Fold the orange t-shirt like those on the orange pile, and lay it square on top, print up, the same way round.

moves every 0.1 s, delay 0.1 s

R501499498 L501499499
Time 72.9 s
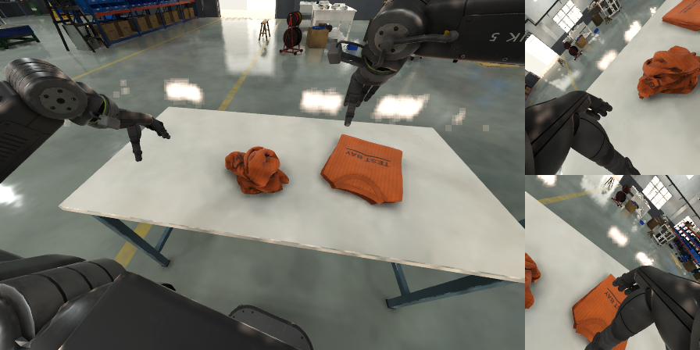C547 R552551348500600500532500595080t513490603i518589604m503590605r489590602l476588586e590504264 L429571341500600500468500405081t513510603i518411604m503410605r489410602l476412586e378559266 E519547

L507503506
L518509518
Re499500501 L527514529e508488531
L531517534e511484536
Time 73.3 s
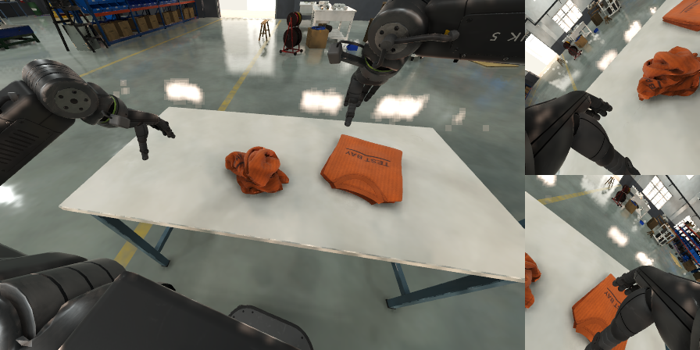C547 R552550348500600500532500595080t513490603i518589604m503590605r489590602l476588586e590504264 L432573345500600499468499405081t513510603i518411604m503410605r489410602l476412586e379557268 E519547

L531516536
L531517535
R500499498e499500501 L531516534e518470535
Re500501502 L532517534
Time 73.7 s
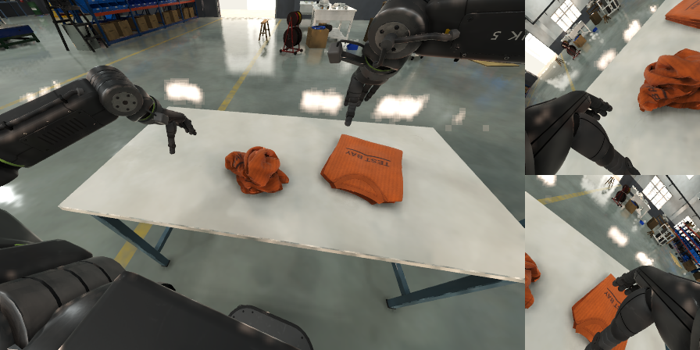C547 R552550348500600500532500595080t513490603i518589604m503590605r489590602l476588586e589503263 L443579357500600499468499405081t513510603i518411604m503410605r489410602l476412586e383550281 E519547

L531517534
L530520533e528469534
L530525530e531471533
L529529527502500500500e534473532
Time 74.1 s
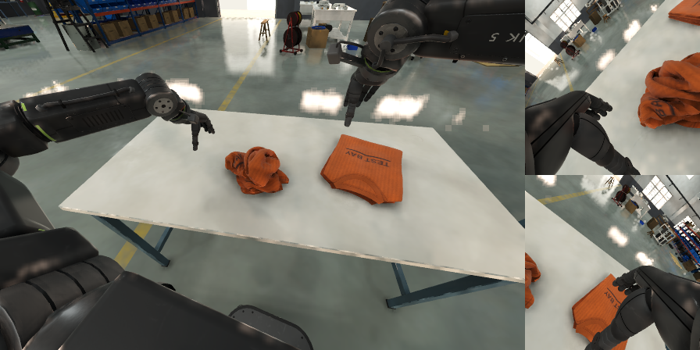C547 R552551348500600500532500595080t513490603i518589604m503590605r489590602l476588586e589504263 L453586370500600499468499405081t513510603i518411604m503410605r489410602l476412586e391539293 E519547

L527534524e538477532
L526538522e541482532
L521531516e534488525
L512518508e521494515
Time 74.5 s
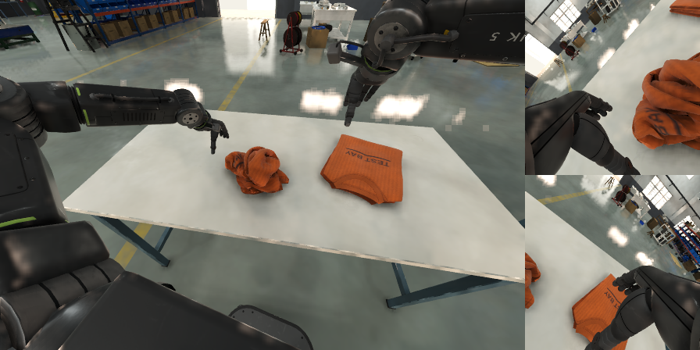C547 R552550348500600500532500595080t513490603i518589604m503590605r489590602l476588586e589503263 L463599379500600499468499405081t513510603i518411604m503410605r489410602l476412586e403531304 E519547

hold
hold
hold
L501499499
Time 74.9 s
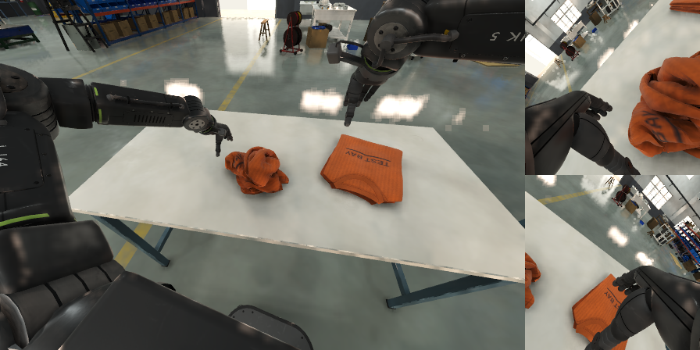C547 R551550347500600500532500595080t513490603i518589604m503590605r489590602l476588586e589503263 L464602380500600500468500405081t513510603i518411604m503410605r489410602l476412586e408529308 E519547

hold
L502499499
L502498498
hold
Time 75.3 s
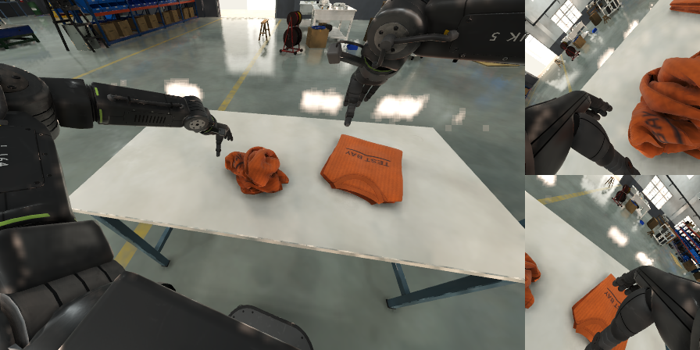C547 R552551348500600500532500595080t513490603i518589604m503590605r489590602l476588586e589503263 L465602380500600500468500405081t513510603i518411604m503410605r489410602l476412586e408529308 E519547

hold
hold
L503513500e511497507
L504527502e517501512
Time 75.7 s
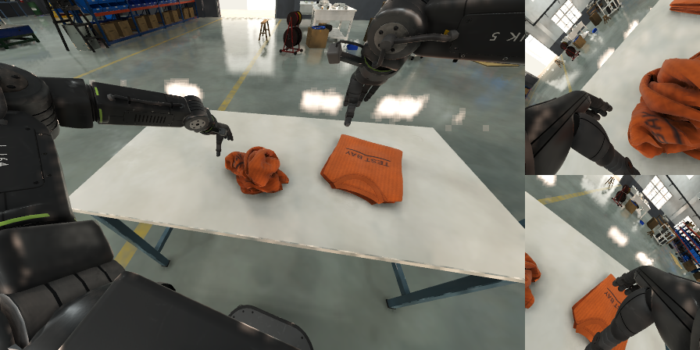C547 R552550348500600500532500595080t513490603i518589604m503590605r489590602l476588586e589503263 L465602380500600500468500405081t513510603i518411604m503410605r489410602l476412586e408529308 E519547

L506538503
L506540503
L506540502e520514517
L505537502e520512515
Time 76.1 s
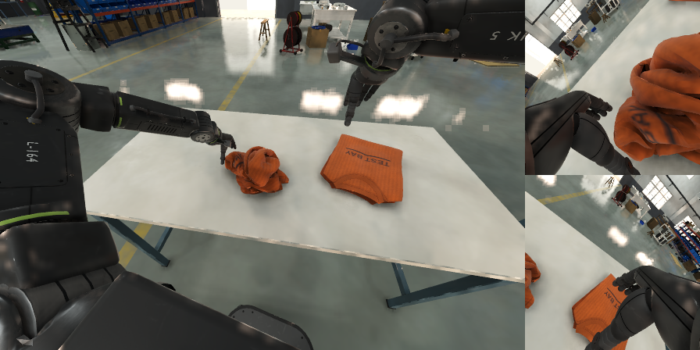C547 R551550348500600500532500595080t513490603i518589604m503590605r489590602l476588586e589503263 L467615382500600500468500405081t513510603i518411604m503410605r489410602l476412586e414531312 E519547

L504525500
L502512499
L501502499
hold
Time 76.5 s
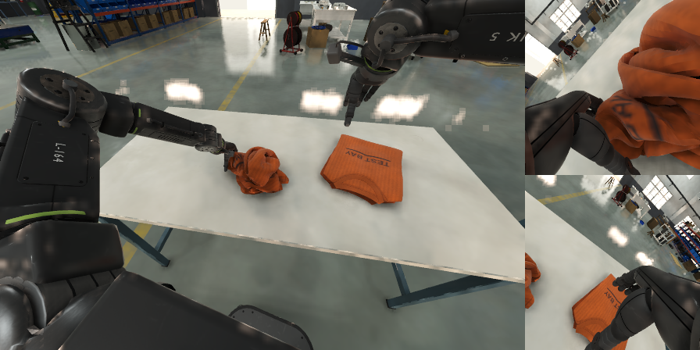C547 R551551347500600500532500595080t513490603i518589604m503590605r489590602l476588586e589503263 L468623382500600500468500405081t513510603i518411604m503410605r489410602l476412586e419534316 E519547

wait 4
L500499498
hold
hold
hold
Lt500496501i500505501m500505500r500505500l500503502
hold
Li500506501m500505500r500505500l500503502
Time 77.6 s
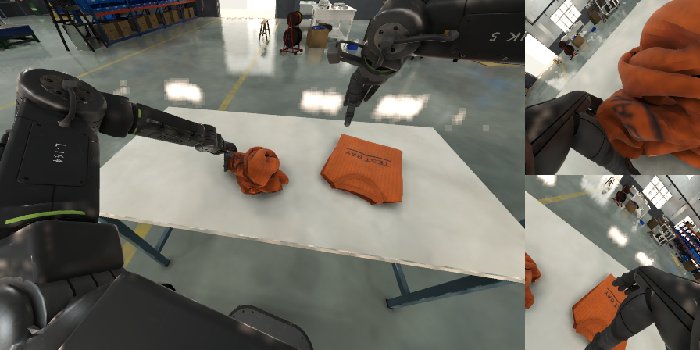C547 R551550348500600500532500595080t513490603i518589604m503590605r489590602l476588586e589503263 L468623382500600500468500405081t513510604i518412605m503411605r489411602l476413586e418534316 E519547

Lt500494500i500505500m500505500r500505500l500504502
Lt500494500i500505500m500505500r500505500
Lt500495500i500504500m500505500r500505500l500503502
Lt500495500i500505500m500505500r500505500
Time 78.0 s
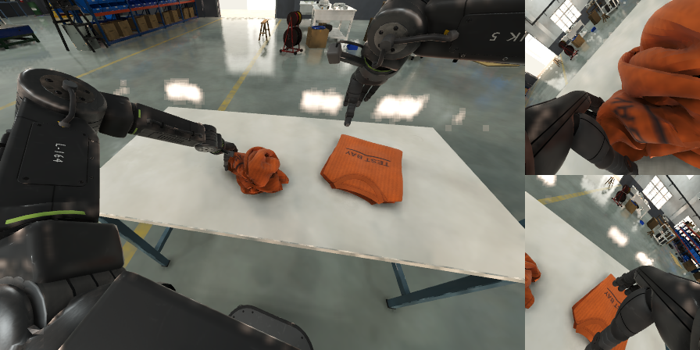C547 R551550347500600500532500595080t513490603i518589604m503590605r489590602l476588586e589503263 L468623382500600500468500405071t513502604i518420605m503419605r490418602l476418589e418534316 E519547

Lt500494500i500505500m500505500r500505500l501503501
Li500505500m500505500r500505500l500505502
Lt500495500i500505500m500505500r500505500l500506502
Lt500495500i500505500m500505500r500505500l500505501
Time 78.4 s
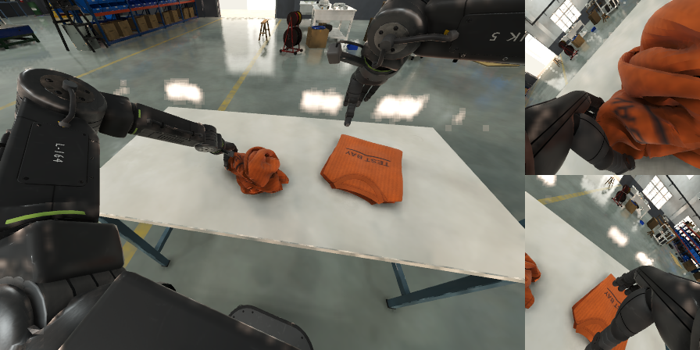C547 R551550347500600500532500595080t513490603i518589604m503590605r489590602l476588586e589503263 L468624382500600500468500405059t513496604i518426605m504425605r490424602l477423591e418534316 E519547

Lt500495500i500505500m500505500r500505500l500504500
Lt500495500i500505500m500505500r500505500l500501499
Lt500495500i500505500m500505500r500505500l499499499
Lt500495500i500505500m500505500r500505500l499498498
